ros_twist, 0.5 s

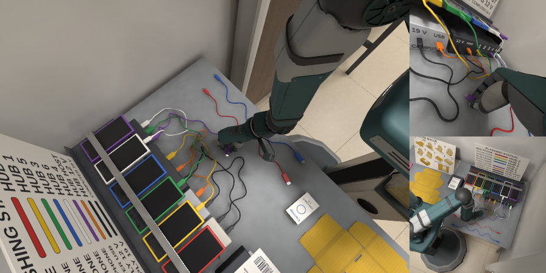R 320 351 15, -10 14 -98, 79 61 1, 2, tips 16 34 125, 16 57 125, 7 44 65. Base. Camera 206 502 719, 27 -16 -95, -64 -77 -5

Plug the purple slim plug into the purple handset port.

twist: {linear: {x: 0.020, y: -0.005, z: -0.005}, angular: {x: 0.61, y: 0.27, z: -0.74}}
gripper: {position: 0.001}
thumb: {thumb_x: 0.000, thumb_y: 0.000, thumb_z: 0.000}
index: {index_x: 0.000, index_y: 0.000, index_z: 0.000}
middle: {middle_x: 0.000, middle_y: 0.000, middle_z: 0.000}
cmd_vel: {linear: {x: 0.000, y: 0.000}, angular: {z: 0.000}}
